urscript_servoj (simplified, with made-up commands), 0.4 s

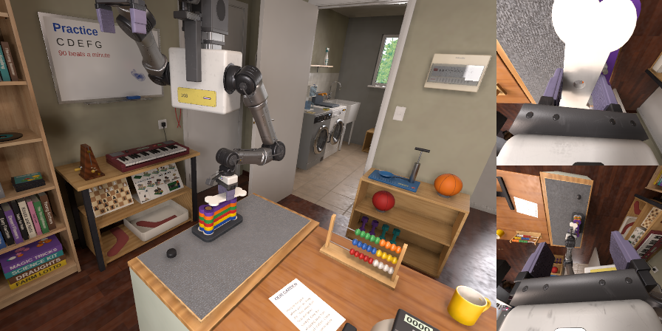R joints 124 -19 -108 21 -50 110 -138, 569 100 817, 0 0 -100, 0 -100 0, 94. L joints -23 19 -12 130 12 -102 -7, 233 238 205, 1 0 -100, -47 -88 -1, 49. Torso joints 719. Base. Camera 1116 670 763, -86 -33 -39, -38 92 6
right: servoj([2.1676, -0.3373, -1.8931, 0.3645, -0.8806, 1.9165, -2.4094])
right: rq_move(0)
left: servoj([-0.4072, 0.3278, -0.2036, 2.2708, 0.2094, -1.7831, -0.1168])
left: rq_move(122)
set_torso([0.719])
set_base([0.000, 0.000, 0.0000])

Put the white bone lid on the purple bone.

left: servoj([-0.4341, 0.2133, -0.2681, 2.2633, 0.0701, -1.7821, 0.0298])
left: rq_move(152)
set_base([0.000, 0.000, -0.0002])
